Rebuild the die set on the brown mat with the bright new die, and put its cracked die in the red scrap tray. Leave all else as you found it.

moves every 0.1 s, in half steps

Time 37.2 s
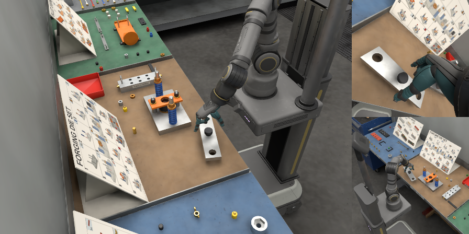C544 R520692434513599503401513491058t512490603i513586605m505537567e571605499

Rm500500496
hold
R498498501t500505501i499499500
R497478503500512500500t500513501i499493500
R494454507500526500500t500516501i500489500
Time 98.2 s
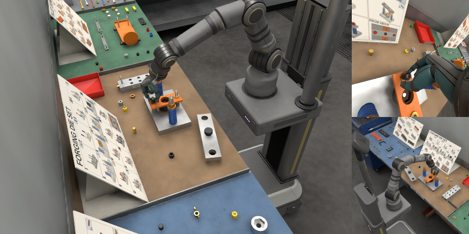C544 R469687470514598488424519563016t513519604i513560606m505536562e555612487

R501498502504646500500
R503500501504648500500
R504500500502648499500
R504500500502646499500
R504500500502646499500
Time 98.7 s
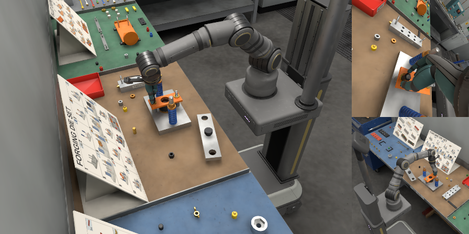C544 R469687470497598482515518597016t513519604i513560606m505536562e543625476

R502500499501638497500t500502500i500496500
R502500499501600497500t500505500i500494500
R500500500499556498500i500493500
Rt500504500i501493499
R501500502500504500500t500504500i500498499
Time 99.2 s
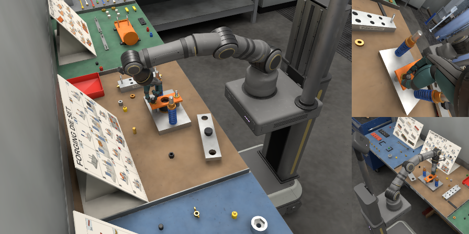C544 R469687470487599488571517568008t513524604i513554606m505536562e534635476

hold
R500500500500490500500t500504500
R498500501500450500500t500501499i501497499
R499500503500402500500t500506498i501491498m500500498
R497498503500364500500t501511496i502486496m500500497
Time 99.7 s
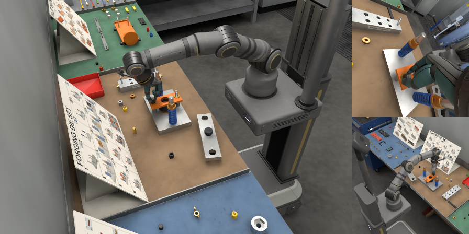C544 R469687470490598486555517582006t513526604i513553605m505536562e537632475

R496498502500348500500t501512497
R496498502500342500500i502487496m500500497
R496498500500340500500t500512496
R497498499500340500500m500500497
R497498499500340500500
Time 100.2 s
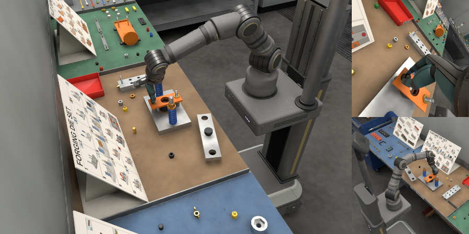C544 R469687470509598484453518587005t513526604i513551605m505537558e551617481

R499498498500342500500
R499498498500342500500m500500497
R501498497498344501500
R502498499498346501500
R500498500498350501500
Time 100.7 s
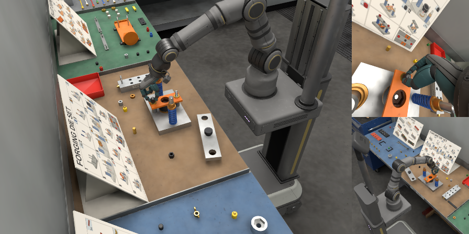C544 R469687469518598501402518497004t513527604i513552605m506537554e557609494

R500498500498350501500t500511497m500501499
R500498500497348499500
R503498501496344500500
R503498501495342498500
R501498502495342498500
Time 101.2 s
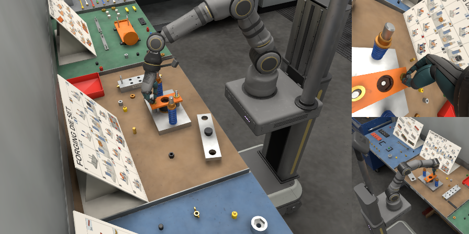C544 R469687469507598517456519412005t513527604i513552605m506538553e548613503

R501498502497342497500
R502498504497342497500
R502498504499342498500
R503498505499342498500
R501498506499342498500
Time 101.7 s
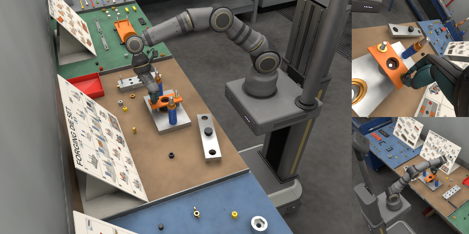C544 R469687469488598514559518422005t514527604i513552605m506538553e531626503

R501498506501344497500
R500498504501382497500
R500498504501430497500
hold
hold
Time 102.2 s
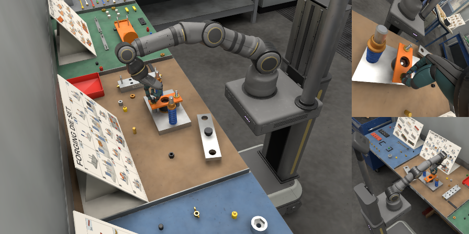C544 R469687469483598503597518483005t514527604i513552605m506538553e525637497

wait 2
Rt499507498i501492497
Rt500501500i500499500
Rt500499500i500501500
R498500501500508500500t500498500i500501500
R500500500500546500500t500498500i500501500
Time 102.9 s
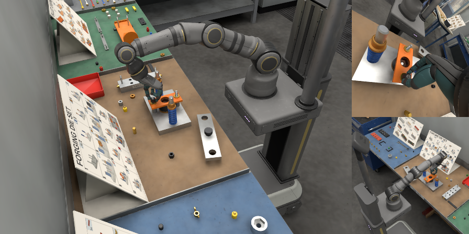C544 R469687469483599503597517482008t514526604i513554606m506538553e524637497

R499500498500590500500t500497500i500502500
R499498498500626500500t500495500i500505500m500500502
R497498499500642500500t500495500m500498504
R497498499500646500500m500498506
R497498499500648500500t499498500m500499506
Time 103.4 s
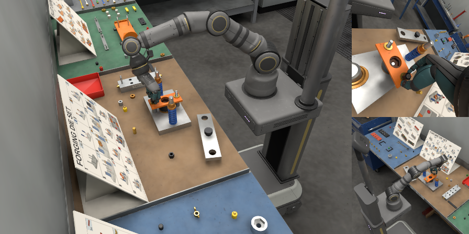C544 R469687469490598515556518419015t513520604i513559606m506536557e531627504

R497498499498648501500m500501505
R496498502498648501500m500500502
R497498503498648501500m500501502
R497498503498648501500
R497498503500648500500
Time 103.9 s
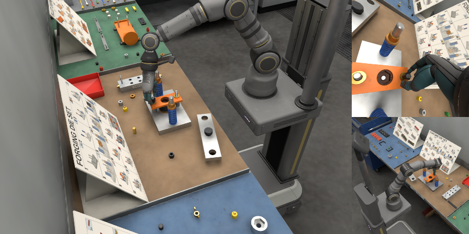C544 R469687469508598517459518411016t513519604i513560606m506537562e546613504

R497498503500646500500
R496498502501646502500
R496498502499646503500
R498498501502646504500
R499498503501648502500
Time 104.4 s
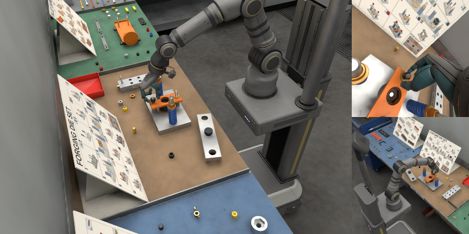C544 R470687470519598501402519489016t513519604i513560606m506537562e556609496

R497498503503648503500
R497498503503648503500
R497498503505648502500
R500498504504648500500e461550426
R502500504504648500500
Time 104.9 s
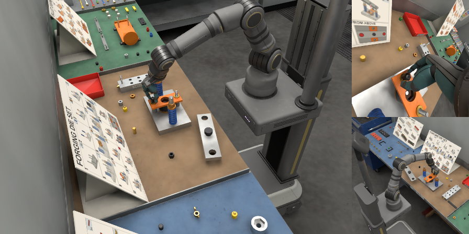C544 R469687470511598485441518578016t513519604i513560606m506537562e553614484

R504500500502648499500
R504500500502648499500
R504500500502646499500
R503500501502646499500
R504500498501638497500t500503500i500496500
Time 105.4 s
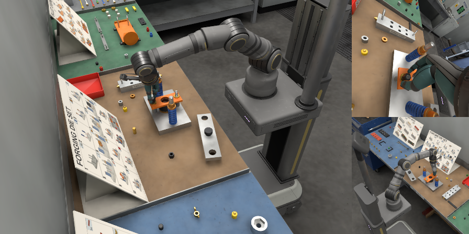C544 R469686470493598484537518591016t513519604i513560606m506537562e540629475

R502500499501600497500t500505500i500494500
R503502501499556498500t500505500i500493500
R501500502t500504500i500493500
Rt500504500i501493500
Rt500504500i500499499
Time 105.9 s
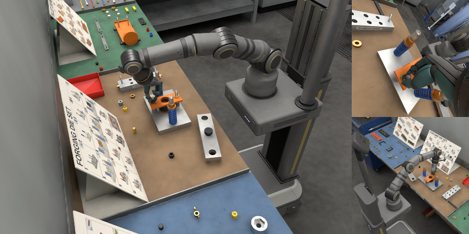C544 R469687470487598488573518566007t513525605i513553606m506537562e534635476

R498500501500490500500t500502499i501494498
R498500501500450500500t501506498i502489497m500500499
R496500502500402500500t501511496i502484495m500500497
R496498502500364500500t501512496i503483494
R496498500500346500500t501512496m500500497
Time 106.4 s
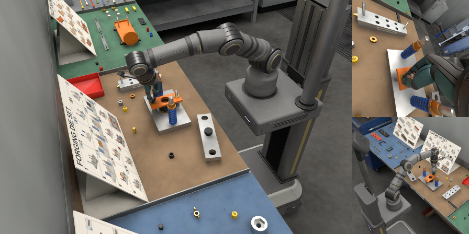C544 R469687470492598484541518589005t513526604i513551606m506537560e539629475

R496498500500340500500m500500497
R496498500500338500500
R497498499500338500500m500500497
R498498496501338502500
R498498496501340502500
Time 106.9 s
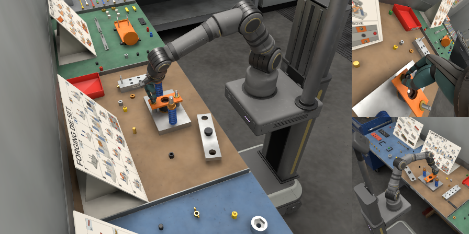C544 R469687470512598486437518576006t513525604i514550606m506537556e553615483

R500498496500340500500t501513496i502486495m500500498
R501498497500344500500
R502498499498350501500
R502498499498354501500i502484494m500501498
R502498499498356501500
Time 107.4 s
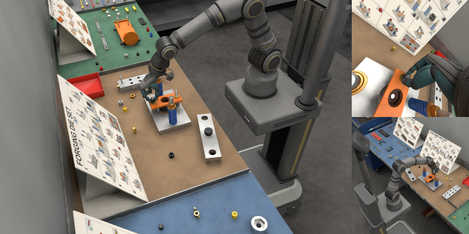C544 R469687469518598505404518480005t514527604i513551606m506537554e556609496

R502498499497352499500
R503498501497348499500
R503498501497344497500
R503498503497340497500
R503498503497340497500
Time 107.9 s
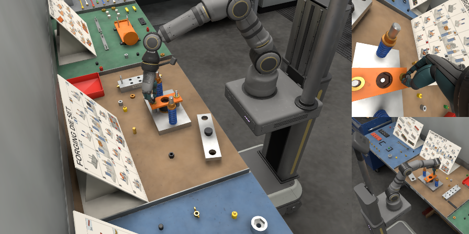C544 R469687469505598519471519406006t514526604i513551606m506538553e545614503

R504498505497340497500
R503498505497340497500
R503498505498340496500
R501498506499340498500
R501498506501342497500t499512496
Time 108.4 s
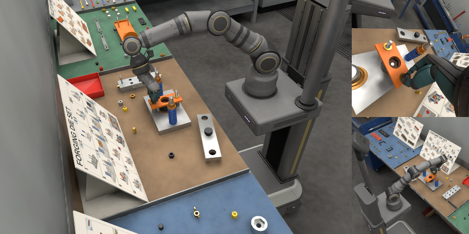C544 R469686469486598512572518433006t515526604i513551606m506538553e529629502

R499498507501372497500
R498500505501422497500
R498500505501466497500
R499498503502490499500t498511496
R499498503
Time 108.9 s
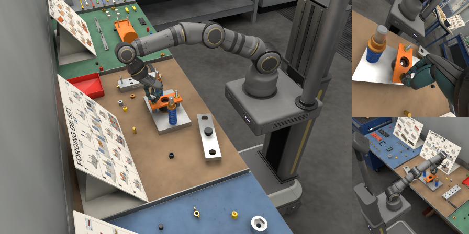C544 R470686469483599502597517483005t514527604i513552606m506538553e524637496

hold
R498500501500500500500
hold
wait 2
Rt498509498i502487496
R499498503502504499500t500503499i501495499
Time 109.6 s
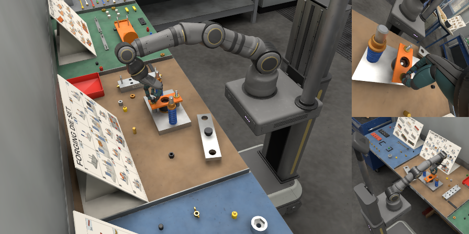C544 R470686469483598502597517484006t514526604i513552606m506538553e525637496

Rt500499500i500501500
R499500503502510499500t500499500
R498500501500546500500t500498500i500501500
R497500499500590500500t500498500i500502500
R497498499500626500500t500495500i500505499m500500501
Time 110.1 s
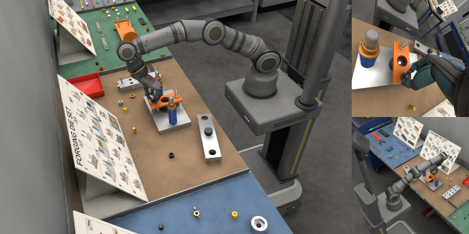C544 R469687469484598508588518457010t514524604i513555606m506538553e525635498

R497498499500642500500i500507499m500498503
R497498499500646500500t499497500m500500505
R498498501498648501500t499498500i500502500m500500505
R498498501497648499500i500499500m499500505
R498498501498650501500m499499504
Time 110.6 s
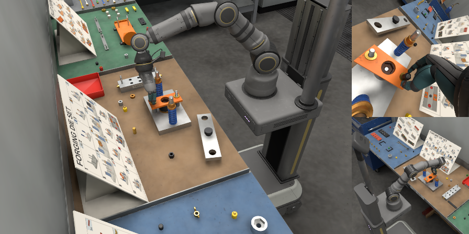C544 R469686469498598518509518402016t513520604i513560605m505537559e537621505

R496498502498648501500m500499503
R496498502498648501500m500500502
R497498503498646501500
R497498503500646500500
R497498503500646500500
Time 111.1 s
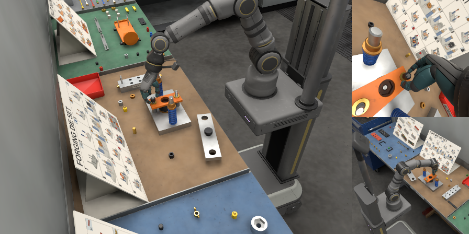C544 R469687470515598511420519442016t513519604i513560605m505537562e552611501

R496498502501648502500
R498498501501648502500
R498498501502648504500
R497498503503646503500
R498498505503648503500
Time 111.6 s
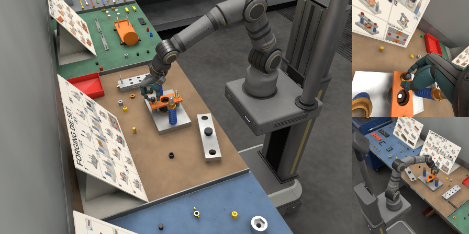C544 R469686469517598492410519538016t513519604i513560605m505537562e557610492

R498498505504648500500
R500498504504648500500
R501498502504648500500
R504500500504648500500
R504500500502648499500
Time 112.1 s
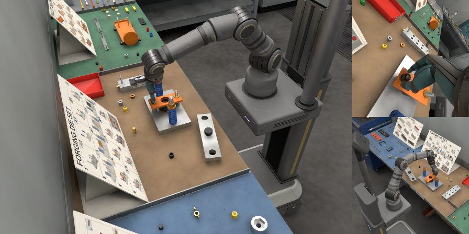C544 R469686470502598482488518598016t513519604i513560605m505537562e548619479

R504500500502646499500
R504500500502646499500
R504502498501638497500t500502500i500497500
R502502499501602497500t500504500i500495500
Ri500495500
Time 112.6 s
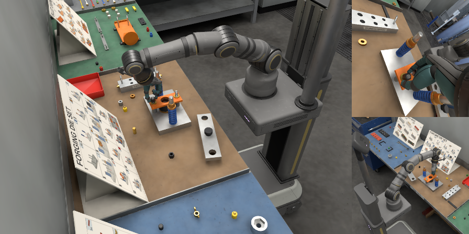C544 R469686469487599488570517569012t513522604i513557605m505537562e534634476

R501500502t500503500i500495500
Rt500503500i500495500
Ri500495500
R501498502498492501500t500503501i500500499
R498498501498454501500t500503500i500501499
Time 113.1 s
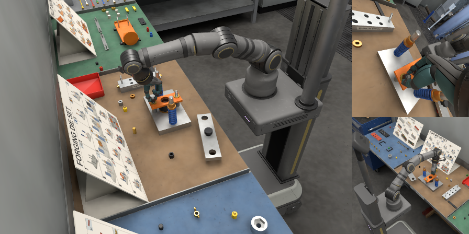C544 R469686470487598488572517567007t513525605i513553605m505537562e533635477

R496498502500408500500t500501500i501495499
R496500502500372500500t500506498i501489498m500500499
R496498502500356500500t500510497i502484496m500500497
R496498502500352500500t501511496i503484495
R496498500500352500500t501512496m500500497
